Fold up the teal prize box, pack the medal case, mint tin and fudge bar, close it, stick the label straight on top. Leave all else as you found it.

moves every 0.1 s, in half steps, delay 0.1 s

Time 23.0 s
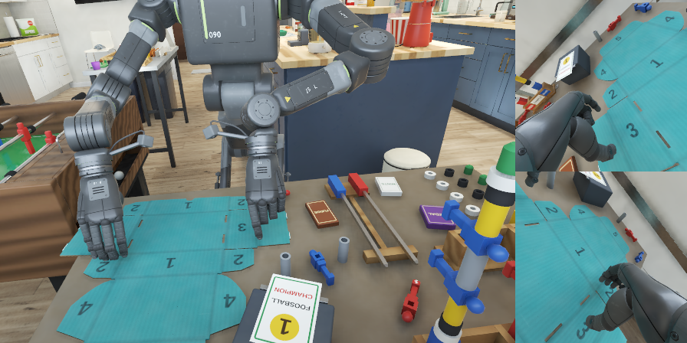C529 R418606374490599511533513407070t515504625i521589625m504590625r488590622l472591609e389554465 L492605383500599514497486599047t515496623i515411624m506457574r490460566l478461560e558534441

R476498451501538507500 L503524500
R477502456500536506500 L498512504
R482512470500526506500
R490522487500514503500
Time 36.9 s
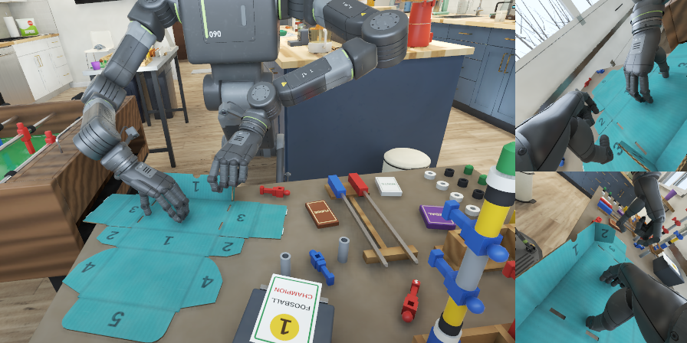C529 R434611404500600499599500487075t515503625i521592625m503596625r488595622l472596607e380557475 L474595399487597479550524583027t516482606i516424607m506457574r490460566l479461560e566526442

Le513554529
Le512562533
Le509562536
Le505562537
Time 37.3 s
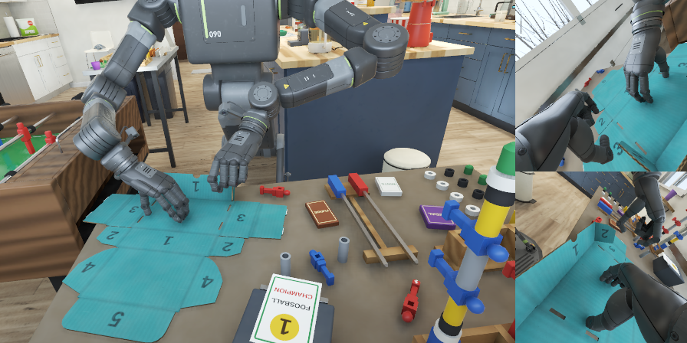C529 R434611404500600499599500487075t515503625i520592626m503596625r488595622l472596607e380558475 L474595399488597479550524583027t516482606i516424607m506457574r490460566l479461560e567534446

Le500560538
Le496560540
Le492560541
Le489560544
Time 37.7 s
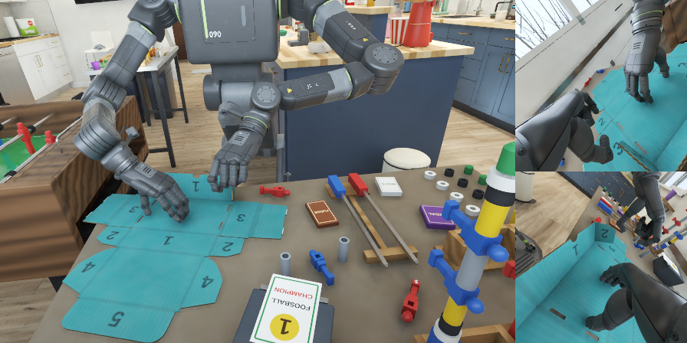C529 R434611404500600499599500487076t515503625i520592626m503596625r488595622l472596607e380558475 L475595399488597479550524583027t516482606i516424607m506457574r490460566l479461560e568546453

Le488550536
L500500500
hold
hold
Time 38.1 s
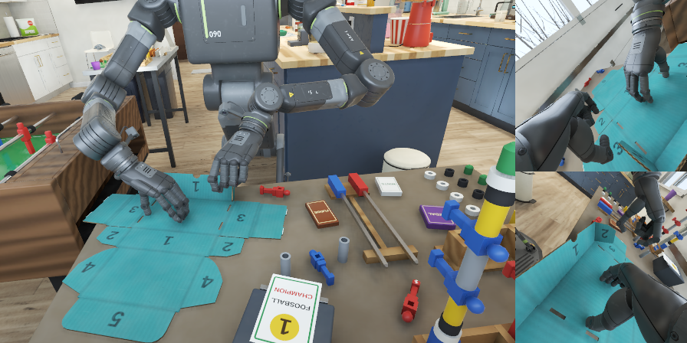C529 R434611404500600499599500487076t515503625i520592626m503596625r488595622l472596607e380557475 L475595399487597479550524583027t516482606i516424607m506457574r490460566l479461560e566555460

L500502497500502500500
L506508486501516499500
L512514472501530499500
L518514461503538497500
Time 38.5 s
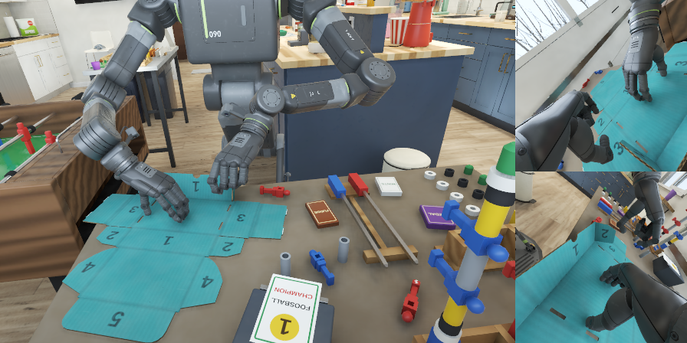C529 R434611404500600499599500487076t515503625i520592626m503596625r488595622l472596607e380557475 L475596397487597480555524580027t516482606i516424607m506457574r490460566l479461560e566554459

L518516461503540497500
L517516459504542496500
L515520461504540496500
L512518458504538493500e479442451
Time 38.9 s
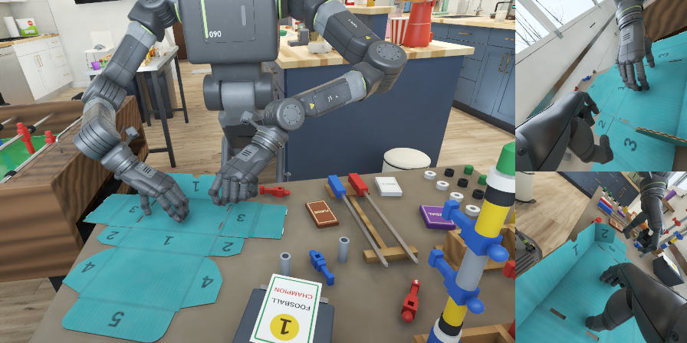C529 R434611404500600499599500487076t515503625i520592626m503596625r488595622l472596607e380557475 L478600390485598486575521563027t516482606i516424607m506457574r490460566l479461560e569543453

L507522458506538492500e463470461
L501522458506538489500
L497524462507538487500
L494524462506540486500
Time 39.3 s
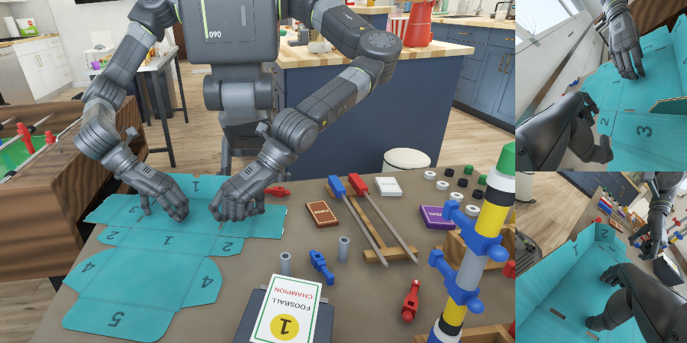C529 R434611404500600499599500487076t515503625i520592626m503596625r488595622l472596607e380558475 L480605382488599493589513543027t516482606i516424607m506457574r490460566l479461560e563536445

L494524464506536486500
L495516477505524490500
hold
hold
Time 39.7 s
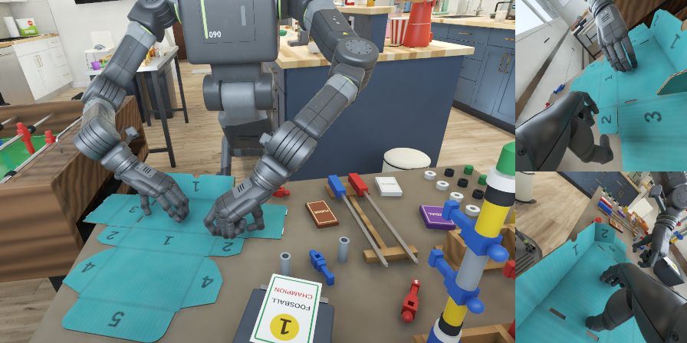C529 R434611404500600499599500487076t515503625i521592626m503596625r488595622l472596607e380558475 L479608376495600499597505525027t516482606i516424607m506457574r490460566l479461560e548538440

hold
L497518489500506500500
L495534477500510500500
L492544483
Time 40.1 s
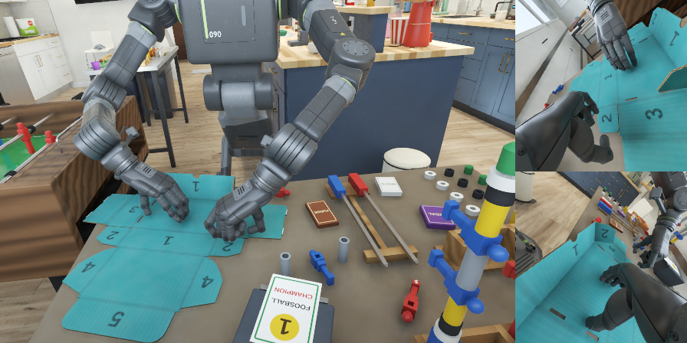C529 R434611404500600499599500487076t515503625i521592626m503596625r488595622l472596607e380558475 L480610375495600499597505522027t516482606i516424607m506457574r490460566l479461560e546539440

L495534491
L497520500
hold
L496500501
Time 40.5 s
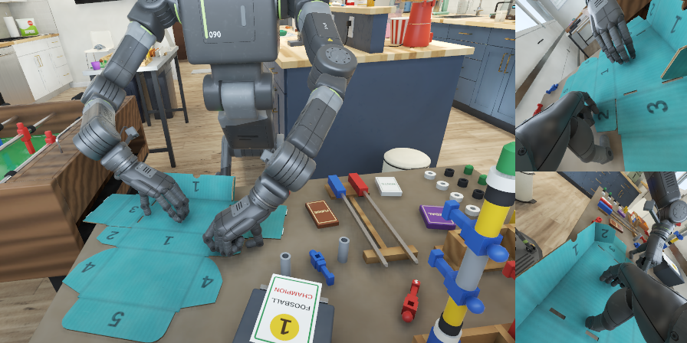C529 R434611404500600499599500487076t515503625i521592626m503596625r488595622l472596607e380558475 L478616373495600499598505520027t516482606i516424607m506457574r490460566l479461560e536542440

L489500503
L482500504
L482498504
L487490504500500503500
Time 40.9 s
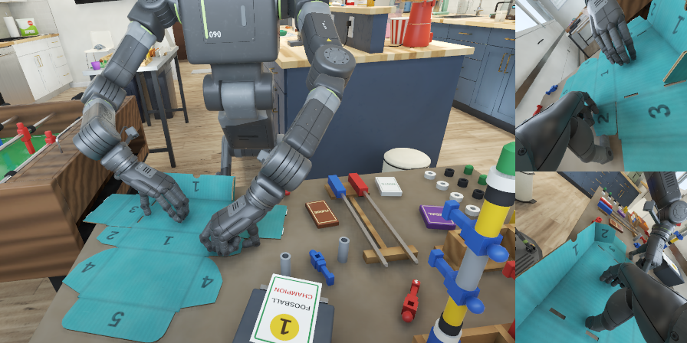C529 R434611404500600499599500487076t515503625i521592626m503596625r488595622l472596607e380558475 L477616374495600499598505520027t516483606i516424607m506457574r490460566l479461560e535542440

L490480504500502506500
L491472503498500513500
L491466503497500520500t502498499
L489462505494500528500
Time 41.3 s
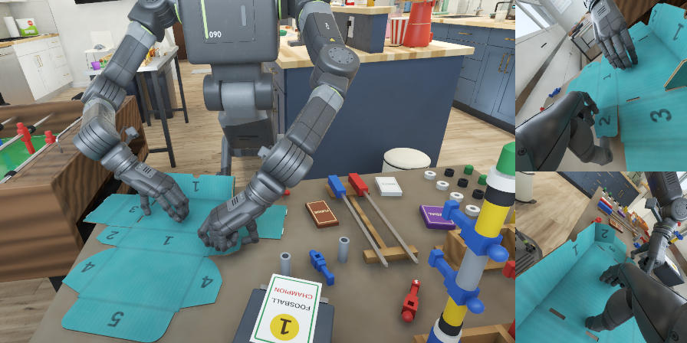C529 R434611404500600499599500487076t515502625i521592626m503595625r488595622l472596607e380558475 L476613374490600498597510520029t515484607i516424607m506457574r490460566l479461560e538542440

L483458505493500534500e536514515
L474458508495500530500t502498499
L466462508497500520500
L453472511t502498499
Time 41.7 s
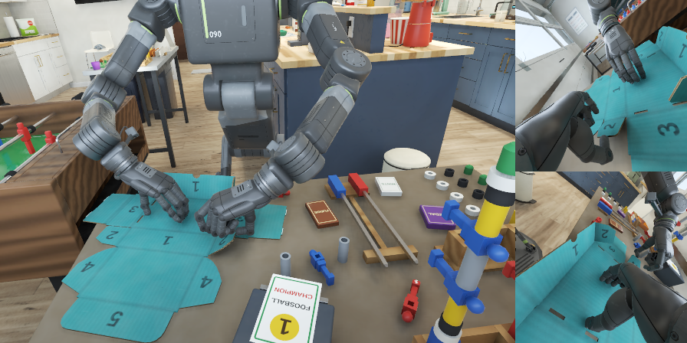C529 R434611404500600499599500487076t515502625i521591626m503595625r488595622l472596607e380558475 L473605374472596494594528519027t515483606i516424607m506457574r490460566l479461560e545544442

L440484512
L429498515500500500500t502500500
L429516515502500496500
L433536514503500489500t501504501
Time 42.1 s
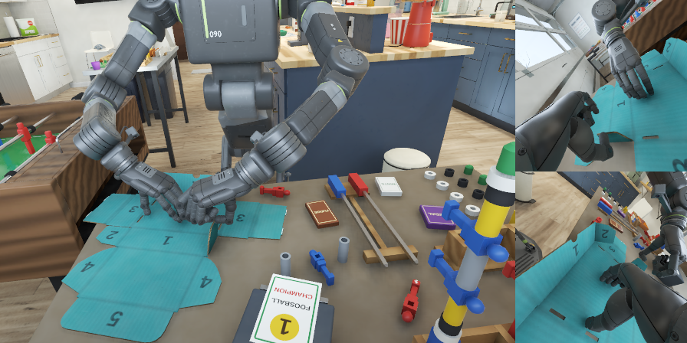C529 R433611404500600499599500487076t515502625i520591626m503595625r488595622l472596607e380558475 L462600376471595494593530519023t517478605i516424607m506457574r490460566l479461560e543543441

L443550510503500486500t500506502
Rt500498500 L452546507502500487500
L470544506t499502500
L499506501499500501500t499501500
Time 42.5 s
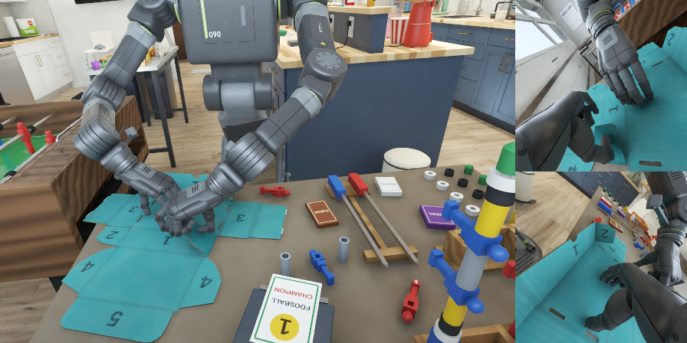C529 R433611404500600499599500487076t515502625i521592626m503595625r488595622l472596607e380558475 L452609378479598496596522520028t518483607i516424607m506457574r490460566l479461560e531544440

L530460494498500507500e550486494
L563434488499500501500t499500500
L581440490502500493500
L593460505505500487500
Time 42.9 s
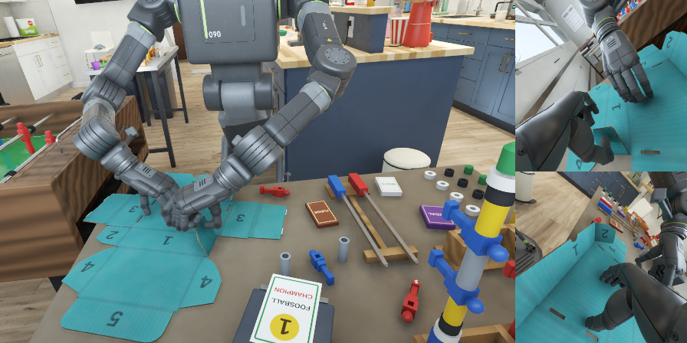C529 R433611404500600499599500487076t515502625i521592626m503595625r488595622l472596607e380558475 L459603377478597495595522519028t516484607i516424607m506457574r490460566l479461560e536542440

L600482524505500485500t500499500
L603500545503500486500e603478521
L602510558503500486500
L602514564503500489500
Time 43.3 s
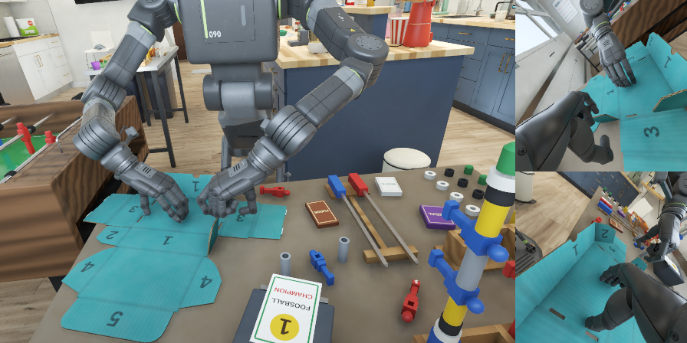C529 R433611404500600499599500487076t515502625i521592626m503595625r488595622l472596607e380557475 L478600382487599497597513520028t516483607i516424607m506457574r490460566l479461560e554537441

L597520559503500489500
L594536544503500492500
L581548525503500494500
L552540509
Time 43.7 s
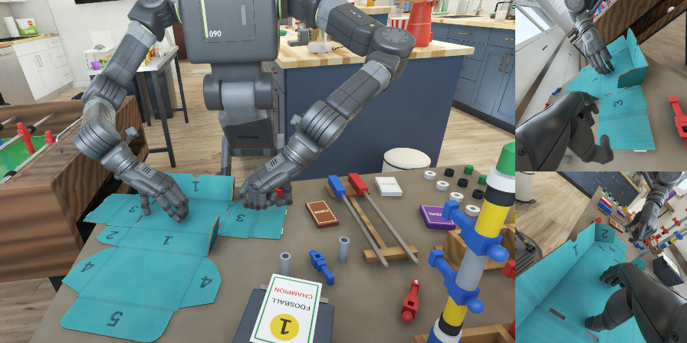C529 R433611404500600499599500487077t515502625i520592626m503595625r488595622l472596607e380557475 L497605393494600498598506520027t516483607i516424607m506457574r490460566l479461560e571535449

L523518501
hold
hold
L494516500500502497500
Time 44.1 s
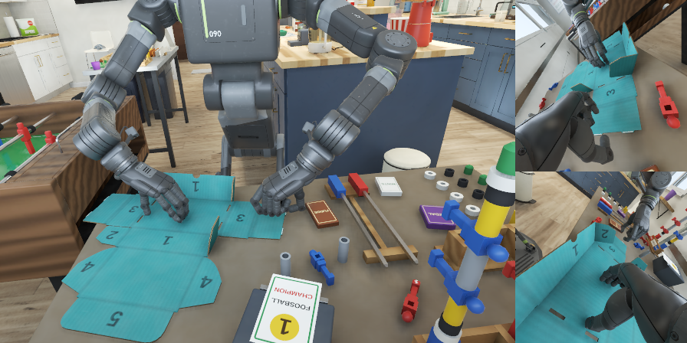C529 R434611404500600499599500487077t515501625i520592626m503595625r488595622l472596607e380557475 L502609393494600499598506520027t516483607i516424607m506457574r490460566l479461560e574537452

L493532498e483510491
L493542498
L496532498
L496518501
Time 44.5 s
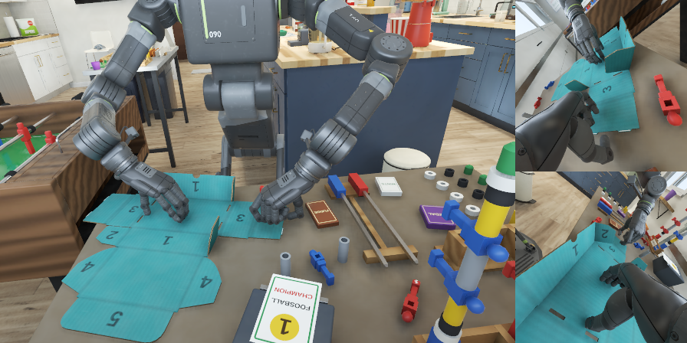C529 R434611404500600499599500487077t515501625i520592626m503595625r488595622l472596607e380558475 L501615393495600499598505519027t516483607i516424607m506457574r490460566l479461560e572538451

hold
L494502500
L487500501
L482500504
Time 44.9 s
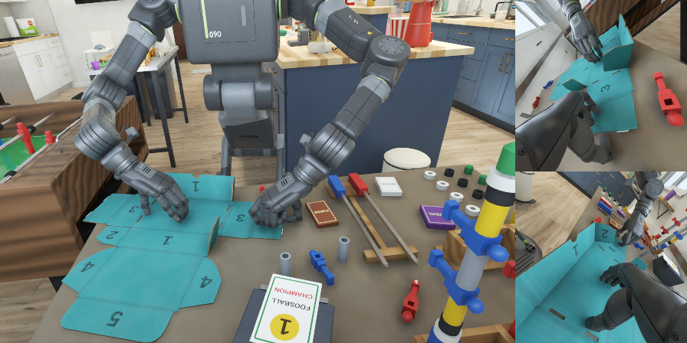C529 R434611404500600499599500487077t515501625i520592626m503595625r488595622l472596607e380558475 L500616393495600499598505520027t516483607i516425607m506457574r490460566l479461560e570540451

L480498505
L486492502i499498501
L489482503498500504500
L490474501498500510500t501498499i500500501
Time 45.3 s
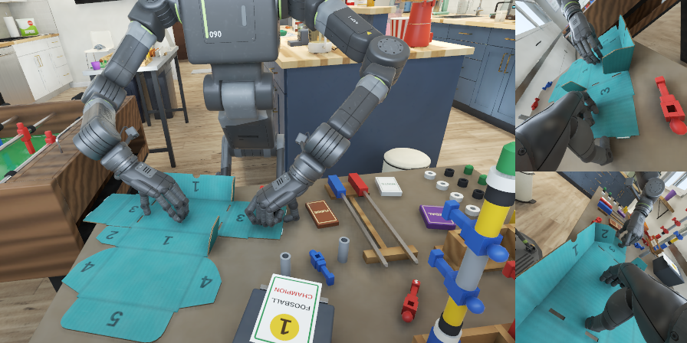C529 R434611404500600499599500487077t515501625i520591626m503594625r488595622l472596607e380558475 L499616394496600499598504519029t515484608i516423608m506457574r490460566l479461560e570540451

L489470503497500517500i500501500
L487464504495500527500t501497498
L483460505495500532500
L476458506495500530500t502496498
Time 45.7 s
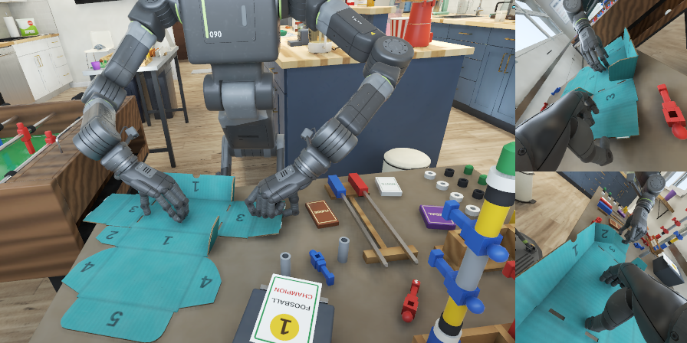C529 R434611404500600499599500487077t515501625i521591626m503594625r488595622l472596607e380558475 L498610394483599496597517519029t515485608i516424608m506457574r490460566l479461560e573540454

L467462506495500521500t502496498
L456468509497500514500
L449478510t501498499e490496490
L454498510499504499500t501498500i501503499m500500499r500500499l500500499
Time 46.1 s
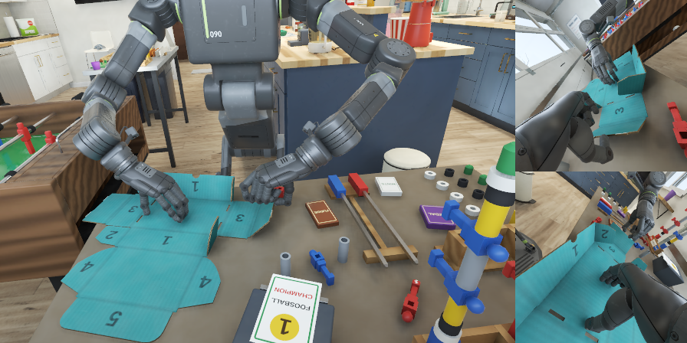C529 R433611404500600499599500487077t515500625i520591626m503594625r488595622l472596607e380558475 L493602395471595493594530519026t516482606i516424608m506457574r490460566l479461560e576542457

L470516506497508494500t501496500i501506498m500500497r500500497l500500497
L483530505495510491500t500496500i501506498l501500497
L486536505496510493500t500495500i501506499m500500497r500500497
L487536504497508494500t499496501i500505500m500500497r500500497l501499498
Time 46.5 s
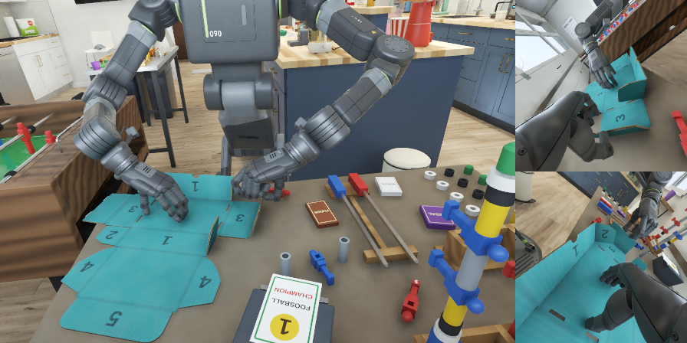C529 R433611404500600499599500487077t514500625i520591625m503594625r488595622l472596607e380557475 L489601395475596492596526514018t518476604i517430606m506456572r490460563l479461557e574540454

Lt498505503i499497502m500500503r500500502l500500502
Lt497511505r500499503l500500502
Lt497511504l500501503
Lr500500502
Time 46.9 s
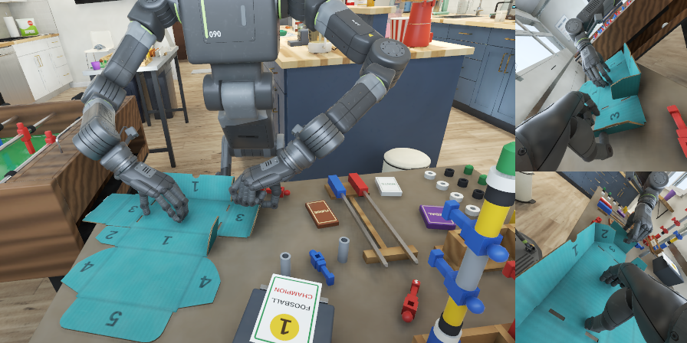C529 R433611404500600499599500487077t515500625i521591626m504594625r488595622l472596607e380558475 L488606396476597493596524511022t516479606i517428608m506457574r490460565l479461558e571542453

L499498501499500501500t499503501l500500501
Lt500500501
Lt501499500
Lt501500499i500501500
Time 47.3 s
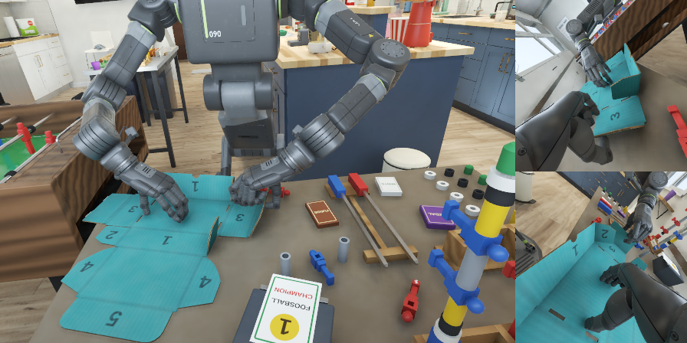C529 R433611404500600499599500487077t515500625i520592626m503594625r488595622l472596607e380557475 L488606396476597492596525511026t515483608i517428608m506456574r490460566l478461560e572542454

L500500500500502500500t501496498i500503499
L504500502t501490497i501508497m500500497r500500498l501500498
L506500500500504500500t501485496i502512495r500500497l501500497
L507502502500506500500t502483495i503514494m500500497r500500497
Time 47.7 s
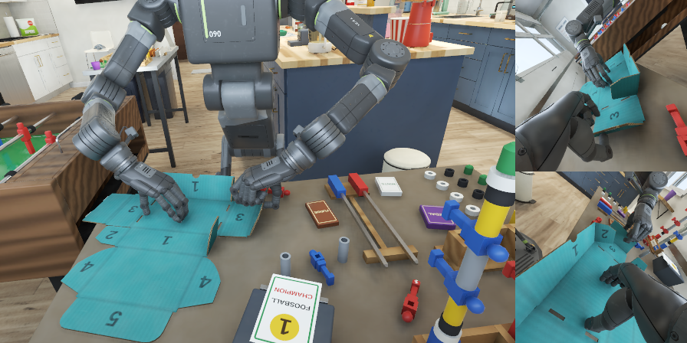C529 R433611404500600499599500487077t515500625i520592626m503594625r488595622l472596607e380557475 L488606396476597492596525510017t516477606i518433606m506456573r490460565l479461559e572542454

L504502502500506500500t501489497i501507497m500500497r500500497l501500497
L504502502500504500500t502489496i501504499m500500497r500500497
L501500501501504499500t501492498i499499502m500500497r500500497l500500498
L503502503501504499500t502491496i500501501m500500497r500500497l500500498
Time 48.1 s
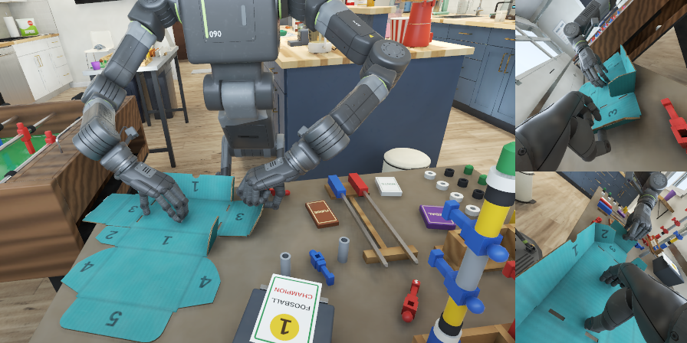C529 R433611404500600499599500487077t515500625i520591626m503594625r488595622l472596607e380557475 L490606396476597492597525506006t516471605i520443602m506456569r490459562l479461555e572542454

L503502503500506500500t501495497i499499501m500500497r500499497l500500498
L504502502t501494496i500501499m500500497l500499498
L503502503501506501500t501497497i500499500m500500497r500499497l500499498
L503502503t501495497i500502499m500500497
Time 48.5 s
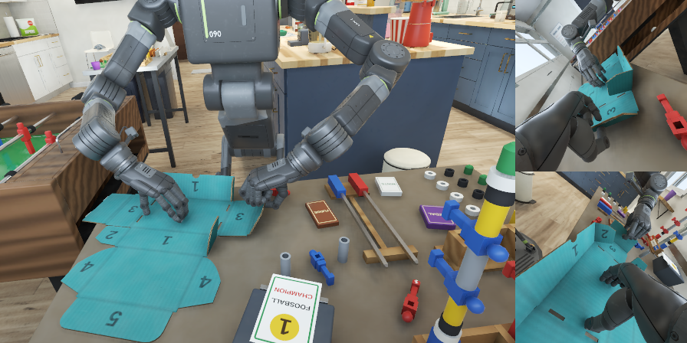C529 R433611404500600499599500487077t515500625i521591626m503594625r488595622l472596607e380557475 L491607396476597493597525503002t517466604i519443603m506455566r490458558l479460553e572543454

L501502504501504499500t501495497m500500497r500499498l500499499
Lt503485493i502513496l500499499
Lt503485493
Lt503485493i502510498m500501498l500499499
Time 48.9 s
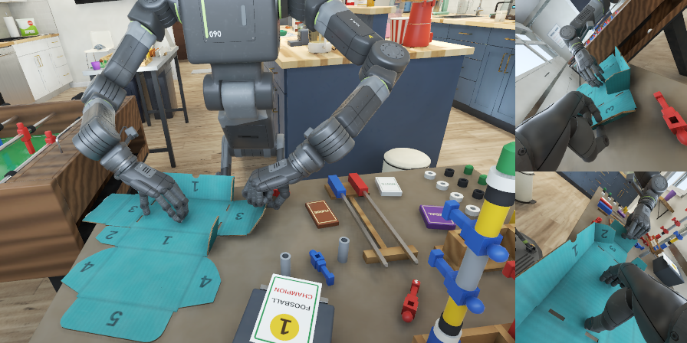C529 R433611404500600499599500487077t515500625i521591626m504594625r488595622l472596607e380557475 L492607396476597494597524500000t517464604i520448602m506453565r490457556l478459551e571543454

Lt503483491i501509496r499500499
hold
Li502510494
hold
